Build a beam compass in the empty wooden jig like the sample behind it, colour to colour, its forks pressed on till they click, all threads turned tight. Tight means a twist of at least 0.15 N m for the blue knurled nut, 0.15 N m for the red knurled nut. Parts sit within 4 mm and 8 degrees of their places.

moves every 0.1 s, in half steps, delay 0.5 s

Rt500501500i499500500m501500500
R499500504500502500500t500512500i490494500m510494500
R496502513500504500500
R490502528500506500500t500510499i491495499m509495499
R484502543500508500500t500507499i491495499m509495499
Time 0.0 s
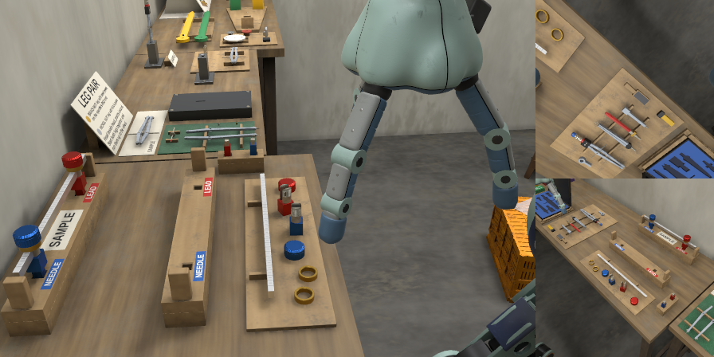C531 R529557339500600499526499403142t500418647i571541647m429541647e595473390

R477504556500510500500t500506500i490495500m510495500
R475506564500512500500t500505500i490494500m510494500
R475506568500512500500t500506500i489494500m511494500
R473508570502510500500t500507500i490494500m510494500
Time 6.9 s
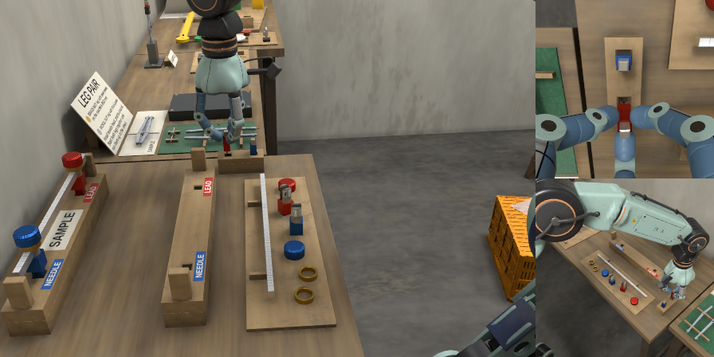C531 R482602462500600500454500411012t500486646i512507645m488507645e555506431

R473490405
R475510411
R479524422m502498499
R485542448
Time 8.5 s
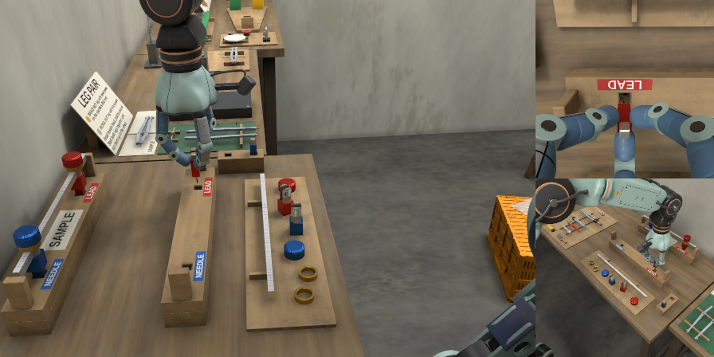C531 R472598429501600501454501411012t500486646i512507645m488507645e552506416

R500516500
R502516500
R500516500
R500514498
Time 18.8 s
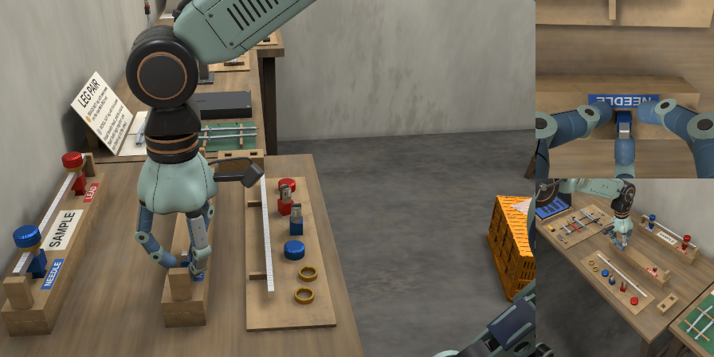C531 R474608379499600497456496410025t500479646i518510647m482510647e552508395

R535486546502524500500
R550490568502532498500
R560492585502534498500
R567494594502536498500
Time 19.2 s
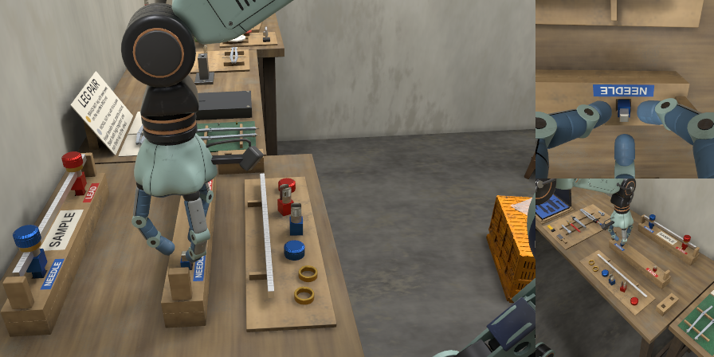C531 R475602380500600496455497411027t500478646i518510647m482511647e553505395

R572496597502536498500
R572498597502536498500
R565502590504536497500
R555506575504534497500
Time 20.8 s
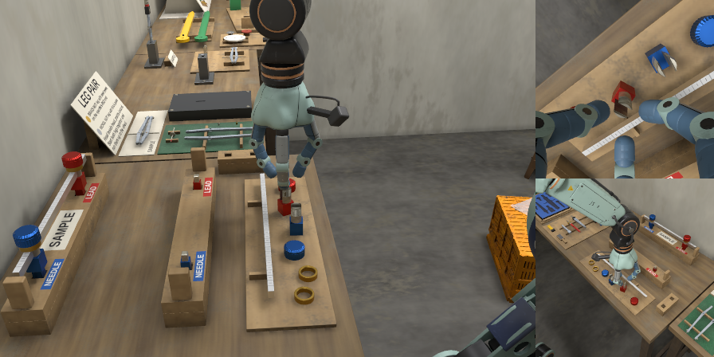C531 R507602423500600500410500457029t500477646i519511647m480511647e572484412

R500516500t500504500m504498500
Rt500502499i496498498m504498498
Rt500499500i499500500m501500500
Rt500502499i496498498m504498498
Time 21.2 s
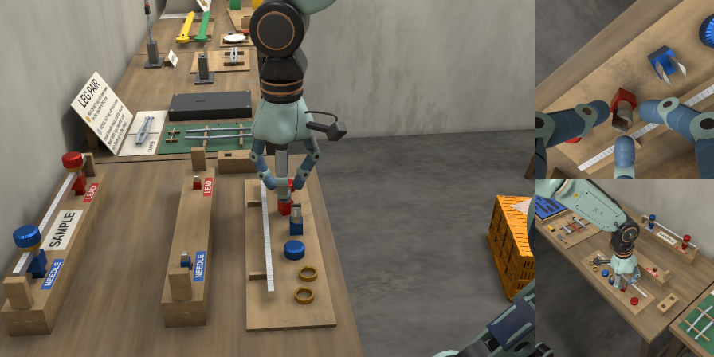C531 R507609423500600500409500458029t500477646i519511647m481511647e569486412

R500500500t500503501i498498501m502498501
Ri497498501m503498501
Rt500503501
Rt500501500i499500500m501500500
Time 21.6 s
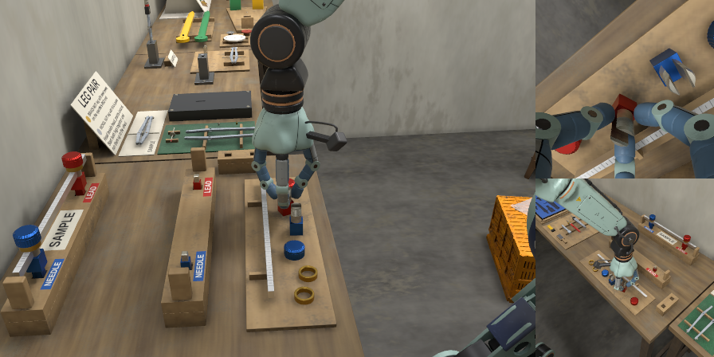C531 R507612423500600500409500458019t500482646i515508646m485509646e567488412

Rt500504498i495497497m505497497
Rt500505497i493496496m507496496
hold
hold
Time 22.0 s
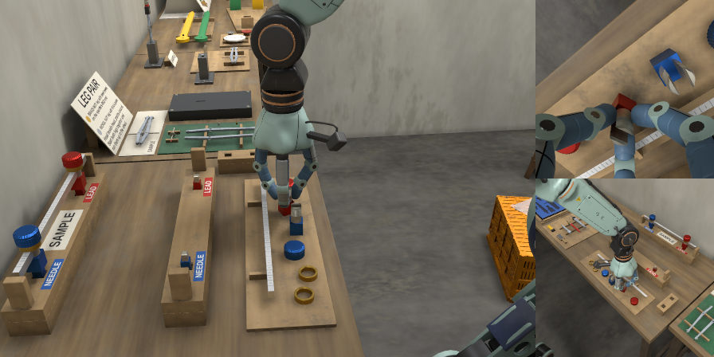C531 R507612423500600500409500458015t500484647i513507647m487507647e567488412

R500490500
R498478500500498500500
R488458502500486500500
R474442504500470498500
R450438507500448498500
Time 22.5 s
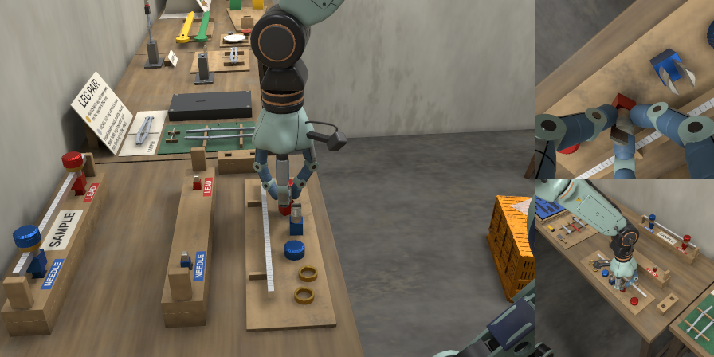C531 R507612423500600500409500458013t500485646i512507647m488507647e567488412

R427442512500430500500
R409452515500422500500
R399458516500420500500
R403468515500420500500
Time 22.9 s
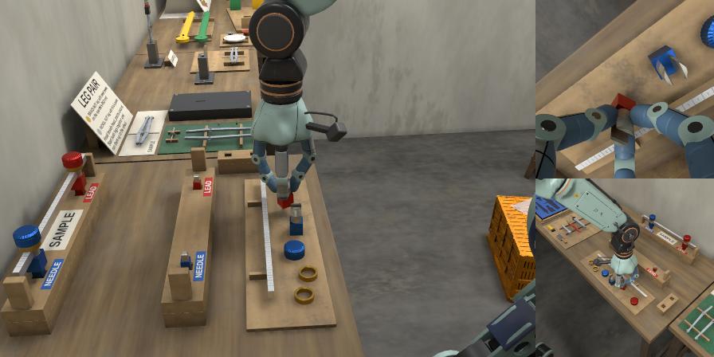C531 R506607423500600500411500454013t500485646i512507647m488507647e569486412

R419478513500424502500
R443490508500442502500
R466500505500460502500
R484510502500480502500
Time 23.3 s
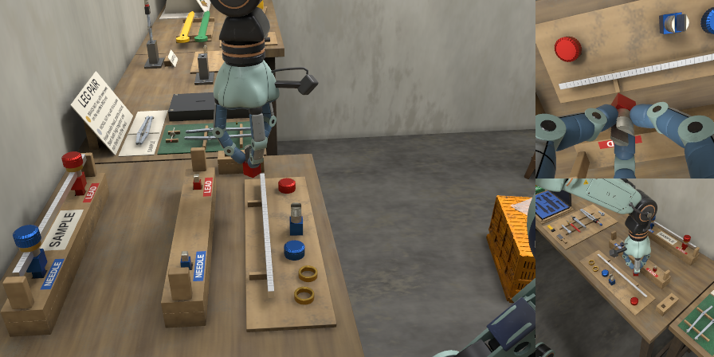C531 R491594426500600500443500418013t500485646i512507647m488507647e566489413

R496514501500494502500
R500510498
hold
R500500500
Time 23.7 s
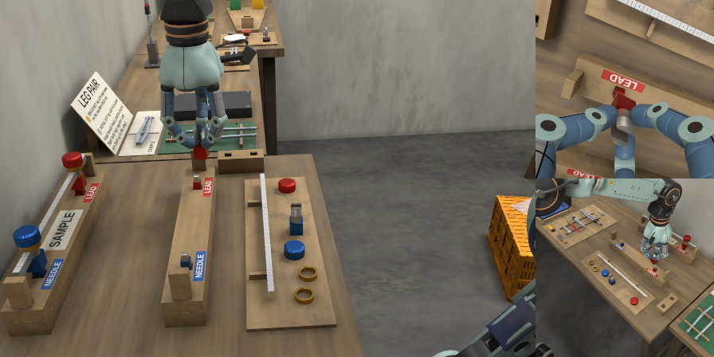C531 R474589429500600500494500400013t500485646i512507647m488507647e555501416

hold
R500502500
R502514500496500499500
R502526500492500499500
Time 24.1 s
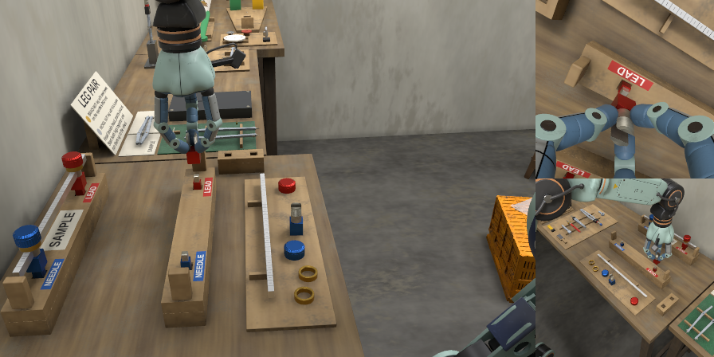C531 R471591429499600500504500400013t500485646i512507647m488507647e554503416

R500526502
R500520500
R500514500
R500512500
R500510500t500503499i492497496m507497496
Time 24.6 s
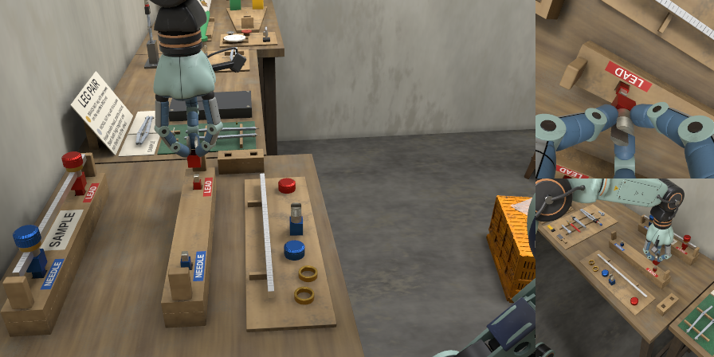C531 R472593429500600498504498400013t500485646i512507647m488507647e553504416

R500510500
R500510500
R500508500
R500506500
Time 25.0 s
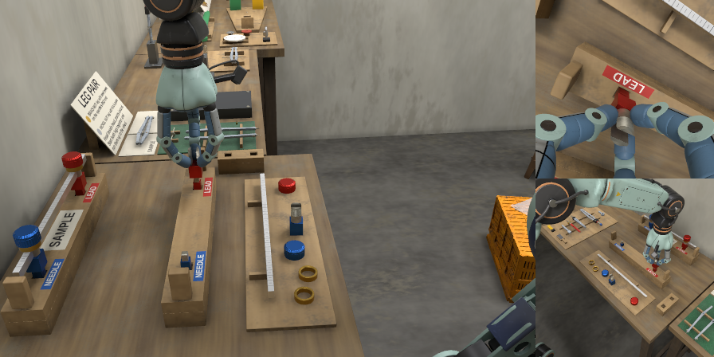C531 R472597429500600497504497400013t500485646i512507647m488507647e552505417

hold
hold
R500510500
R502516498
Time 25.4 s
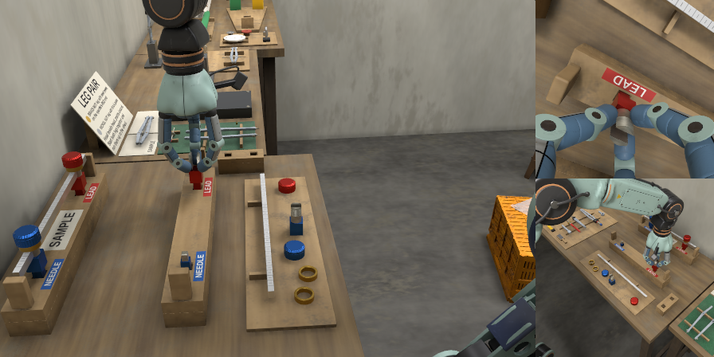C531 R472600429500600497504497400013t500485646i512507646m488507646e552506417

R502522500
R500528500
R500532500t500504498i494496497m507496497
R500534500
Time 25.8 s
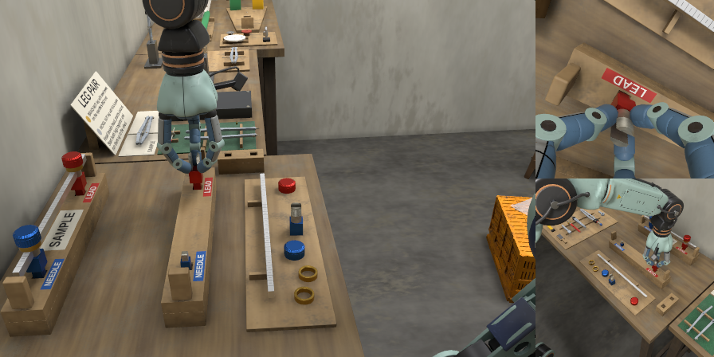C531 R472600429499600497504497400013t500485646i512507646m488507646e552506417

R500536500
hold
hold
R500540502
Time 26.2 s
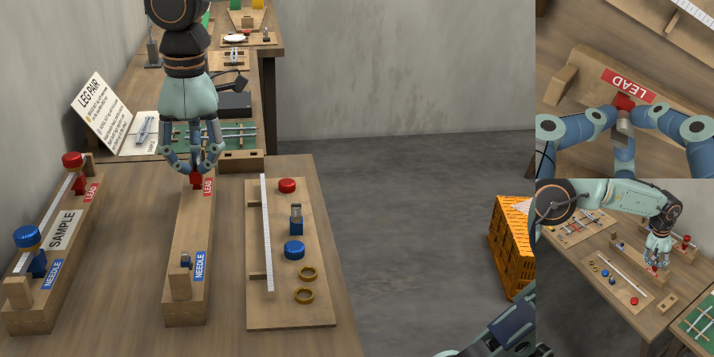C531 R472600429499600497504497400013t500485646i512507645m487507645e551507417

R500544502
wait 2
R500526500
R500510500m506497498
R500502500t500501500i497498499m503498499
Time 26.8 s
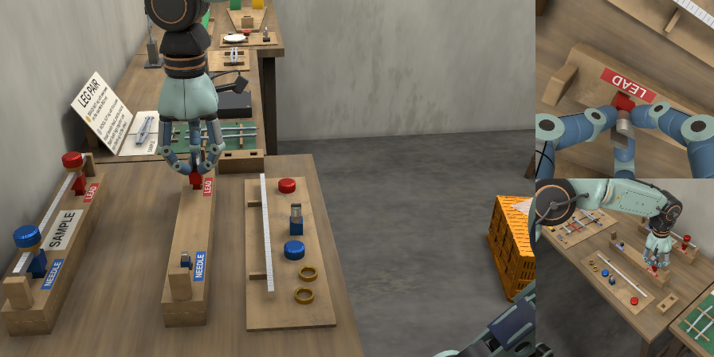C531 R472601429498600496504497400013t500485645i512507645m487507645e551507417

R500496500t500496500i503502500m497502500
R500496500t500493501i507504501m494504501
R500494500t500493501i507505501m493504501
R500482500t500496501i505503501
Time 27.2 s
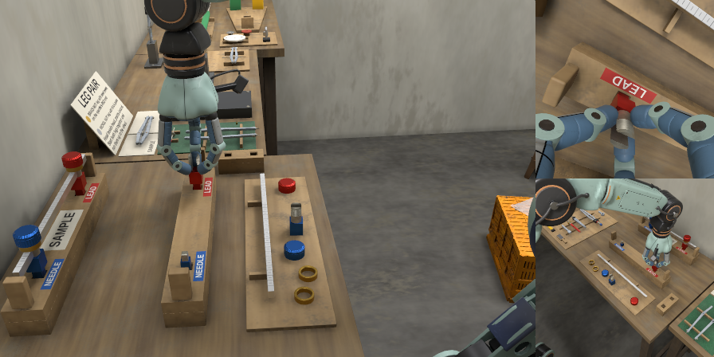C531 R472600429499600496504496400013t500485645i512507645m487507645e551507417

R500470502
R500466502
R502470500500498500500
R513478492500494500500
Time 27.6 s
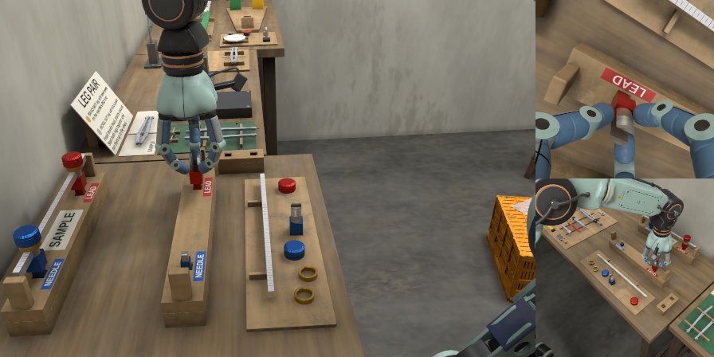C531 R472600429500600497504497400022t500480646i516509646m484509646e552506417

R528488486500488500500
R553496474502480500500
R580504463502472500500
R602510452502468500500
